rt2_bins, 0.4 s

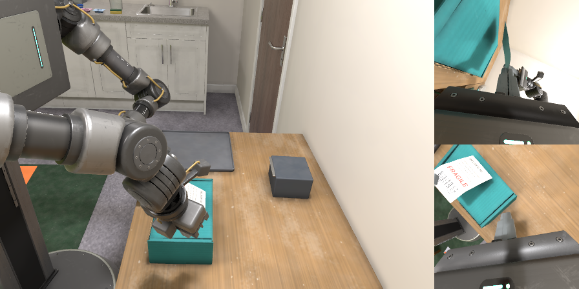R 599 -161 145, 12 40 -91, 96 -28 0, 0. L 500 -15 143, 77 -62 -13, 20 5 98, 0. Base. Camera 738 -607 644, -16 83 -53, 97 22 5

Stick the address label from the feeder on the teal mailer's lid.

0 126 156 124 128 128 128 255 127 127 112 128 128 128 254 128 128 128
